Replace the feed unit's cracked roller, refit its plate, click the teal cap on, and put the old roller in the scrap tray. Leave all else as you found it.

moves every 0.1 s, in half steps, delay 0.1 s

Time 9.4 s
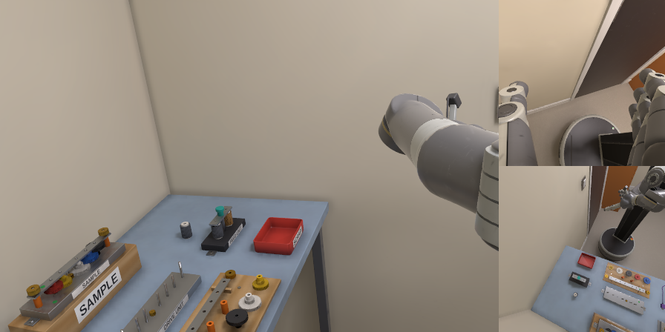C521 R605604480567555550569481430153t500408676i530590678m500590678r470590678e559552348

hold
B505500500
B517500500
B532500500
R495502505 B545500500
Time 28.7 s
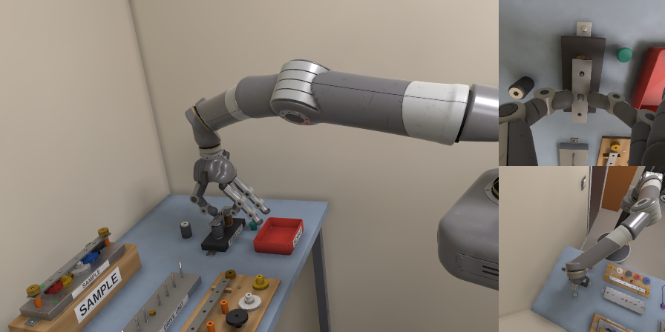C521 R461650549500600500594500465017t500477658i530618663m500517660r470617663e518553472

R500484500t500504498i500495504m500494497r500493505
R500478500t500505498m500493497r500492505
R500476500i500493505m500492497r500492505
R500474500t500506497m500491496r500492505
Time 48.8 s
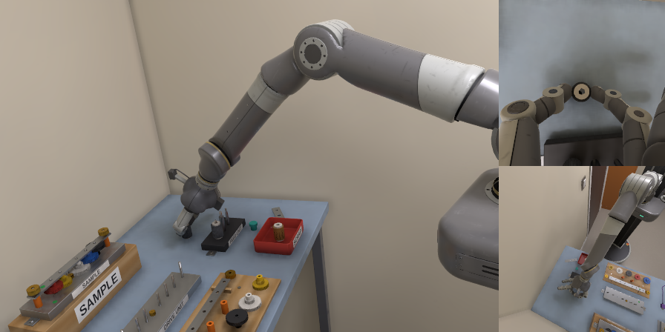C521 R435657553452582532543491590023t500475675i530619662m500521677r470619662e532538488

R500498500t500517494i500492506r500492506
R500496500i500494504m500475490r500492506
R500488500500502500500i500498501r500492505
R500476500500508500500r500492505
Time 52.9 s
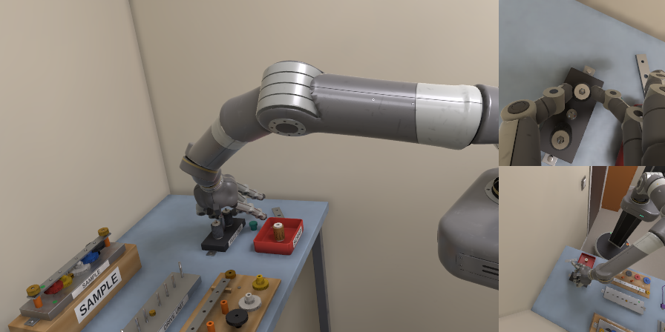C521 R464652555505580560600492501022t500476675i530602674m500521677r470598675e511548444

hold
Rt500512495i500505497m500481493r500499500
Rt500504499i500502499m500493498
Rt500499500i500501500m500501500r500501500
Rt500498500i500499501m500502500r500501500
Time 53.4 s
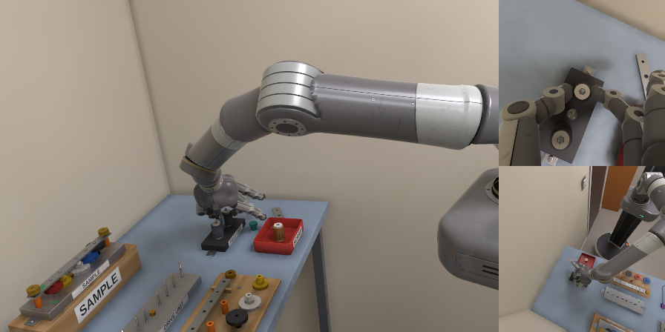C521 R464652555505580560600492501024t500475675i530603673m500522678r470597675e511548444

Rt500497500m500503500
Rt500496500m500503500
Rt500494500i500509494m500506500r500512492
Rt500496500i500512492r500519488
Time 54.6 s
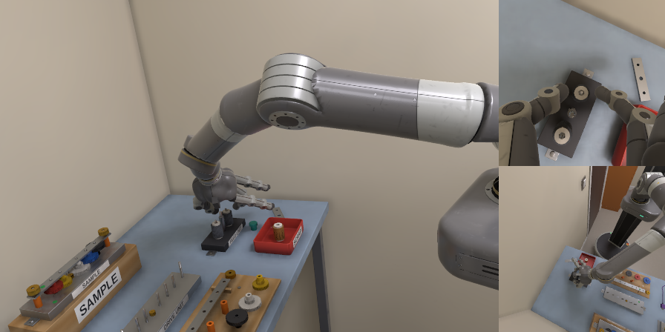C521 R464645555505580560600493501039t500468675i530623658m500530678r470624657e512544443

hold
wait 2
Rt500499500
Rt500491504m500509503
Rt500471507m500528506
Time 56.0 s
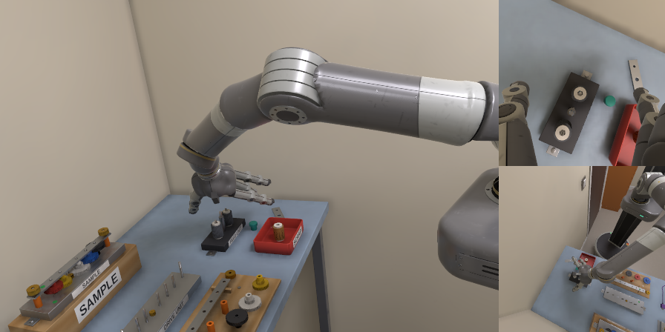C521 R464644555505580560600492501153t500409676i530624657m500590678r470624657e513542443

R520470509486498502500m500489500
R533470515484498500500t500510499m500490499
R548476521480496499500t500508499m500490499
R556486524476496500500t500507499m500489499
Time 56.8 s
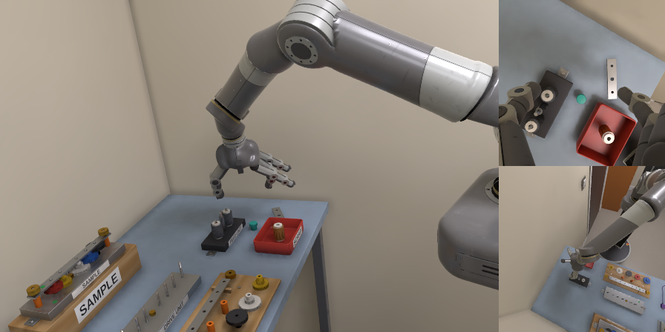C521 R482638562502594535600495508109t500429676i530624657m500561678r470624657e528523467

R557526526474494500500t500508500m500488500e540500575
R554534522474494500500t500509499m500488494
R548544521474496502500t500509500m500488490
R539548518476496502500t500510500m500487484
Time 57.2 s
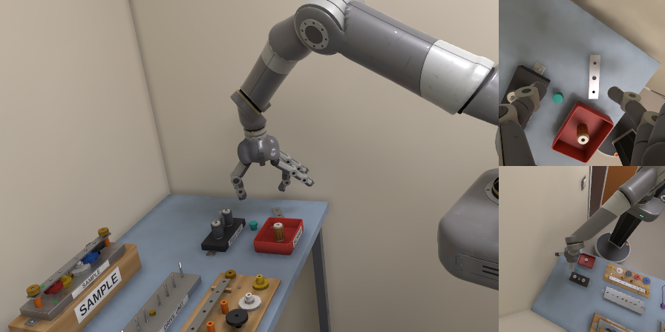C521 R495644566500599517599497513083t500438676i530624657m500544674r470624657e536525483

R526546514480496501500t500510500m500490488
R515542508484498500500t500510500m500496493
R507532503488498500500t500511493m500498498
R502522502492498499500t500512488
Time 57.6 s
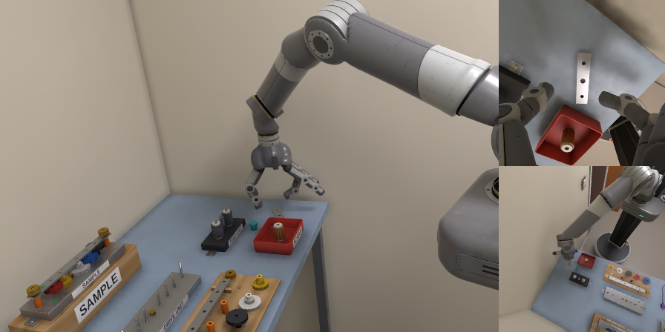C521 R499653568500600504599500516062t500447676i530624657m500533661r470624657e539532491

R500510500t500512484
Rt500512490m500496499
Rt500514498i500497502m500482493r500496504
Rt500498501i500500499m500501500r500501500
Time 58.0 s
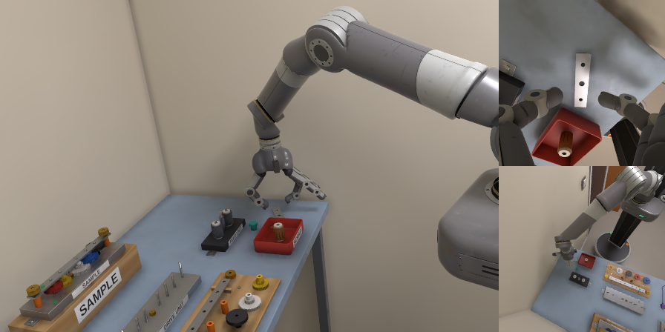C521 R500656569500600500599500517042t500465660i530624658m500530660r470624657e539535494

R500502500t500501497m500502501
R502516500t500497500i500501499m500498501r500500499
R504532499500502500500t500508497i500498503m500480491r500497502
R502540500t500502499i500501500m500501501r500502498
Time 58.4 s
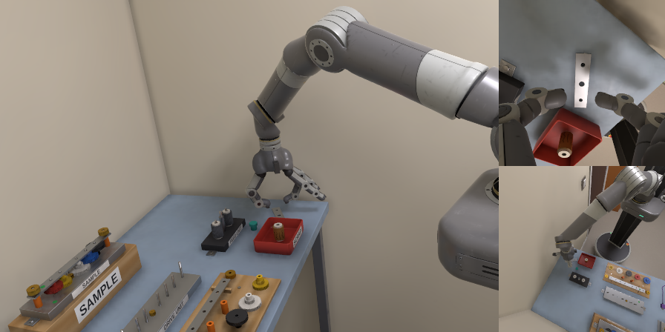C521 R500658568500600500599500517037t500467659i530624657m500527659r470623659e539536494

R500538500t500502498r500503497
R500528500m500511505r500506494
R500518500r500503497
R502510498r500503497
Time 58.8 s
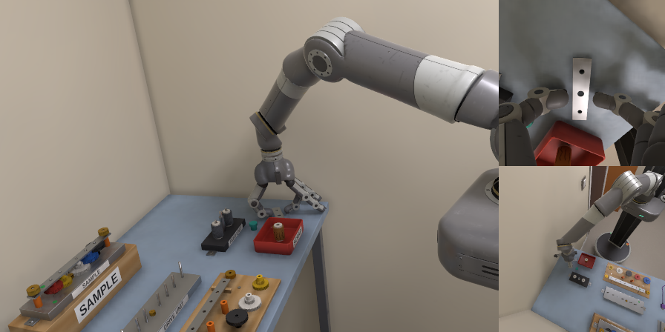C521 R500666569500600500599500516033t500470658i530625657m500527660r470619662e538541496

hold
R500502500r500505496
R500502500
Rt500505500m500496500r500507494
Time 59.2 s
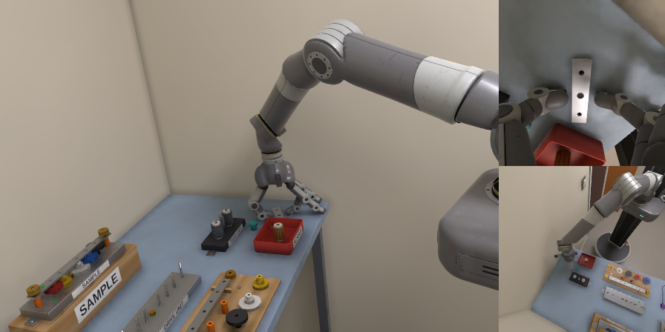C521 R500667568500600500599500516034t500470658i530625657m500527660r470620661e538541496

Rm500495500r500504496
Rt500505500r500502498
Rm500495500
Rt500503500m500496500
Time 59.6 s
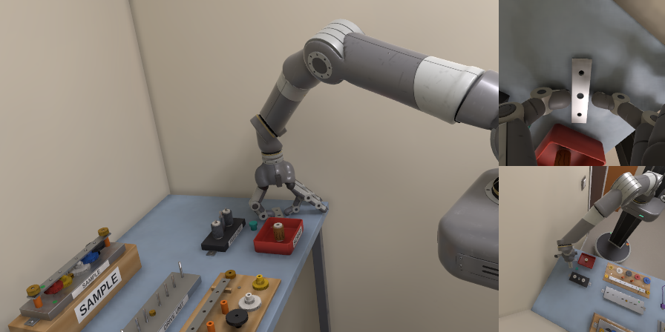C521 R500667568500600500599500516025t500474657i530625657m500523660r470624657e538541496

Rm500496500
Rt500503500m500496500
Rt500504500m500496500
Rt500499500m500499500
Rt500501499i500498502m500497498r500497503
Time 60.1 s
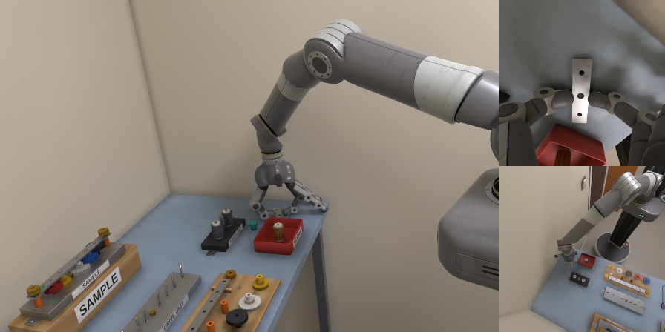C521 R500666568500600500599500516018t500477658i530625657m500518660r470625657e538541496

Ri500495504m500496497r500493506
R500500500t500503499i500494505m500495498r500493506
R500496500i500494505r500494505
R500490500i500493506r500494505
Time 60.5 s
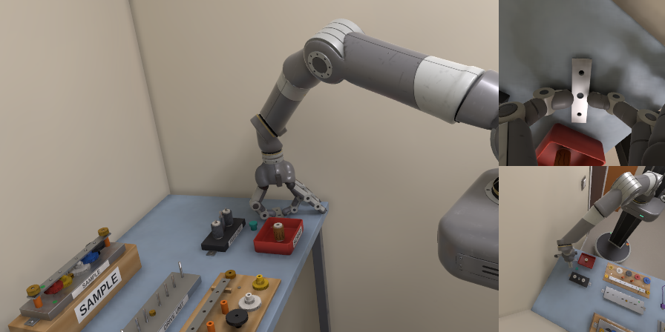C521 R500666568500600500599500516017t500477658i530619662m500517659r470619662e538541496

R498482500t500504498m500495498r500494504
R500476500t500505498m500494498r500496503
R500474498500502500500i500497502r500496503
R493462497500508500500t500506498i500497502m500492497r500493505
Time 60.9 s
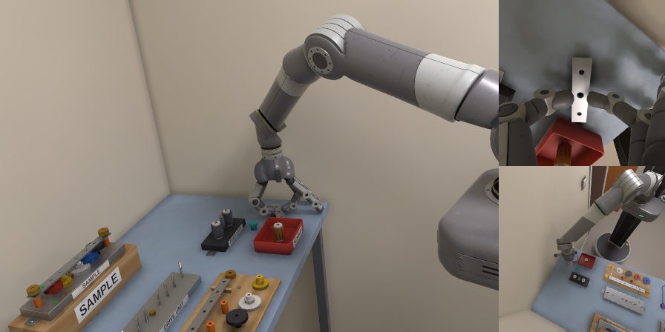C521 R500663568500600500599500515017t500477658i530614666m500517660r470613666e538539495

R483446493500516500500i500497502m500491496
R465434481500522500500t500506497i500495503r500496502
R445432470500526500500i500495503r500498501
R427442463500528498500i500495503r500497502
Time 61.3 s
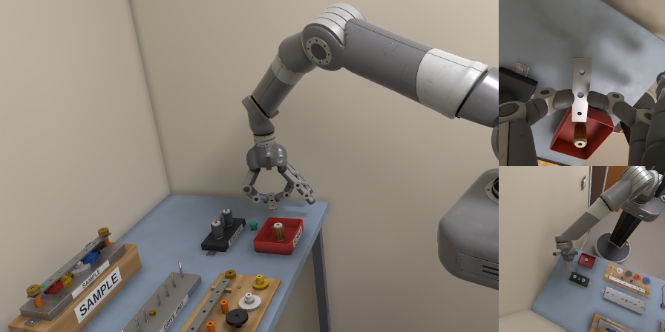C521 R493649564500600500600500499016t500478658i530608670m500517661r470606671e536532489

R417456458500528498500i500494503r500495503
R412470453498528500500
R412478453498526500500i500495503r500498501
R416490456500524500500i500495503r500498501
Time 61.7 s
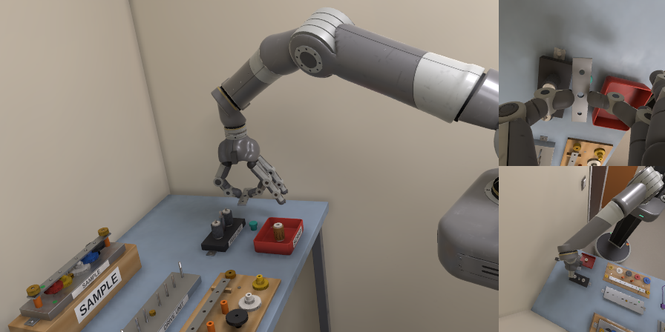C521 R476641556500600500598500480016t500478658i530602673m500517661r470602674e531534483

R425500461500524500500
R447510472500518500500i500498501
R470514487500510500500
R487510494500504502500
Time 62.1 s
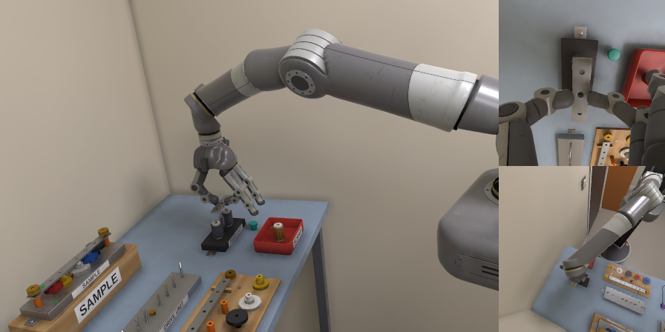C521 R462643549501600500594499465016t500478658i530598675m500517661r470601674e524544479

hold
hold
R500498500
R500502500
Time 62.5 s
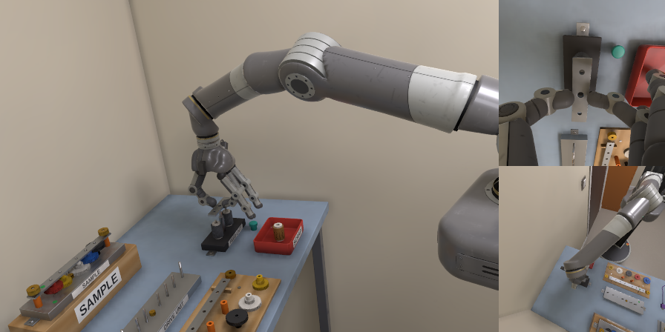C521 R461643548500600500593500465016t500478658i530598675m500517661r470601674e524544478

R500508500
R500514498
R500516500
R500516500
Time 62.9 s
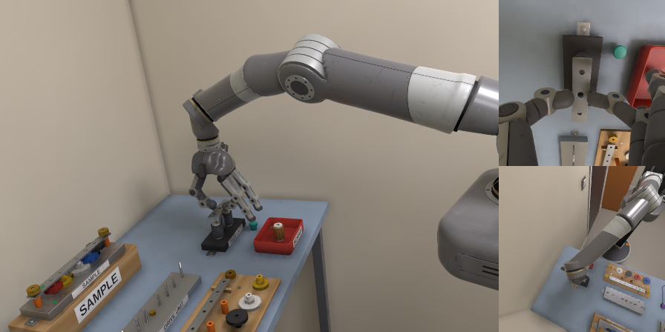C521 R461646548500600500594500465016t500478658i530598675m500517661r470601674e524545479

R500516500
R500514500
R500514500
R500512500
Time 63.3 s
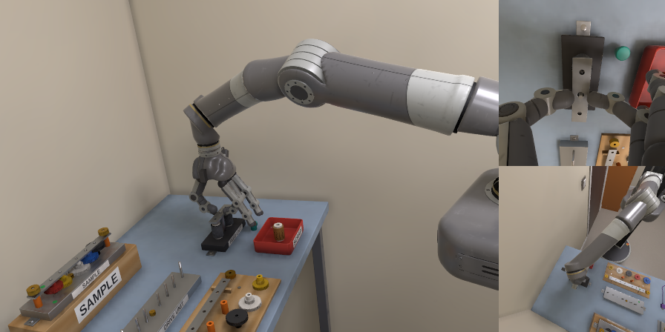C521 R461649548500600500594500465016t500478658i530598675m500517661r470601674e523547479

R500508500
R500502500
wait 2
Rt500503501i500501499m500494499
Rt500490512i500508495m500510512r500507496
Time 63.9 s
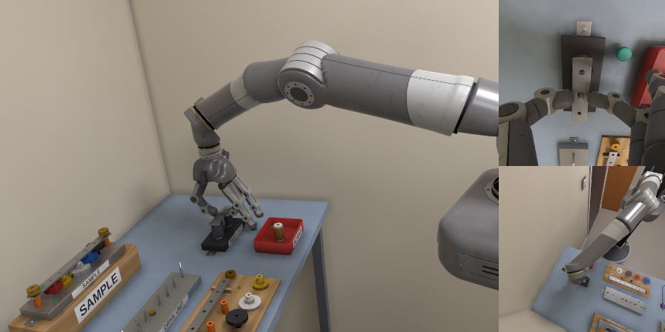C521 R461650548500600500594500465016t500478658i530598675m500517660r470601674e523547479

Rt500464521i500515491m500541521r500513492
Rt500439517i500518488m500558518r500514490
Rt500446507i500517488m500555505r500512491
Rt500461497i500513490r500512491
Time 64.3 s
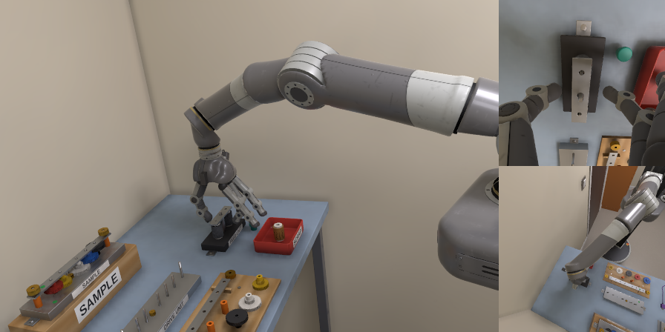C521 R461650548500600500594500465105t500436681i530614665m500564682r470613666e523548479

Rm500518496r500510492
Rm500509498
Rt500496499
R500490500t500506499m500492499
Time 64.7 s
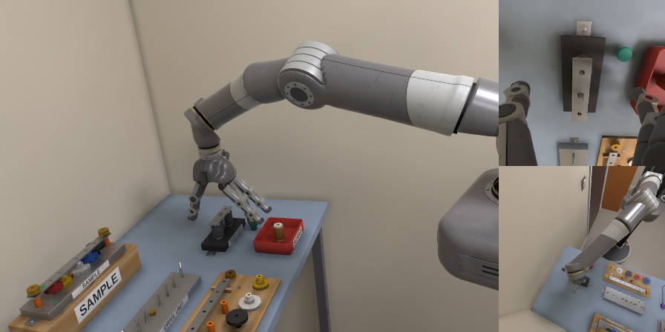C521 R461650548500600500594500465153t500409677i530624658m500589679r470624658e523548479

R500472500t500511500m500488500
R502460500502494500500t500510499m500489499
R502456500508482501500t500509499m500489500
R506456499514472502500t500507499m500489500
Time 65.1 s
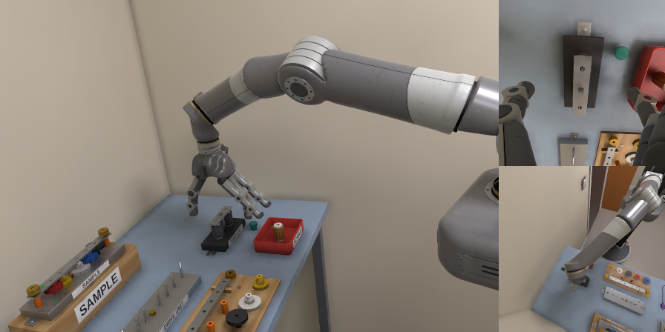C521 R461644548500600501595501468135t500419676i530624658m500577678r470625657e524542477

R508456499516470501500t500507500m500488500
R514458500516468501500t500507500m500489500
R521462503516468501500t500507500m500488500
R525468504516468501500t500508500m500488500
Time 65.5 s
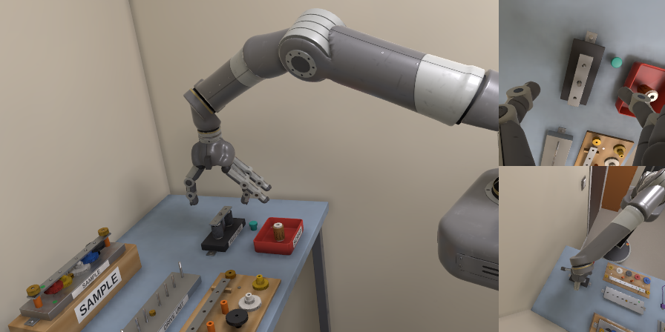C521 R463635549496599513600505492112t500428676i530624658m500562678r470625657e526527469

R531474507516468501500t500508499m500488500
R538484508516468501500t500509500m500488500
R542496508517468503500t500509500m500488500
R540510508517468503500t500510500m500488500
